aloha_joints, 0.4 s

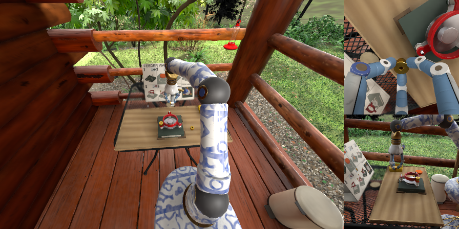R joints 15 37 32 71 -18 77 -99, 598 33 873, 0 1 -100, -40 91 1, 21, tips 0 -19 146, 16 8 146, -16 9 146. Torso joints 353. Camera 19 137 1377, 67 -12 -73, -18 -98 0
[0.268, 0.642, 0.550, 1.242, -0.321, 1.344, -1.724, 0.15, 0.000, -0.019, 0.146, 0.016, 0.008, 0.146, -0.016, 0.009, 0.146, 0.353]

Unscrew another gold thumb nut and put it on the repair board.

[0.161, 0.707, 0.346, 1.189, -0.230, 1.279, -0.957, 0.04, 0.000, -0.010, 0.142, 0.004, 0.001, 0.140, -0.004, 0.002, 0.140, 0.353]
